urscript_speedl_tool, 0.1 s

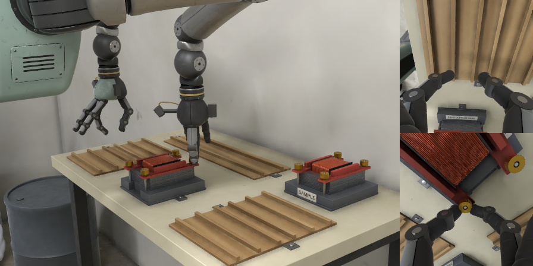R -25 394 1214, 1 100 1, 10 -1 99, 10, tips 0 -16 144, 23 101 131, 0 12 145, -23 102 129. L -260 370 1429, 0 100 0, 83 0 56, 33, tips 0 26 145, 23 -102 129, 0 -25 147, -23 -102 129. Base. Camera 470, -1 27 96, 100 3 0

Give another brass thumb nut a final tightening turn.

speedl(in_tool([0.000, 0.000, 0.000, -0.01, 0.04, 0.10]), a=5) # right
rq_move(255) # right
set_thumb([0.000, 0.000, 0.000]) # right
set_index([0.000, 0.000, 0.000]) # right
set_middle([0.000, 0.000, 0.000]) # right
set_ring([0.000, 0.000, 0.000]) # right
speedl(in_tool([0.000, 0.000, 0.000, 0.00, 0.00, 0.00]), a=5) # left
rq_move(187) # left
set_thumb([0.000, 0.000, 0.000]) # left
set_index([0.000, 0.000, 0.000]) # left
set_middle([0.000, 0.000, 0.000]) # left
set_ring([0.000, 0.000, 0.000]) # left
set_base([0.000, 0.000, 0.00])
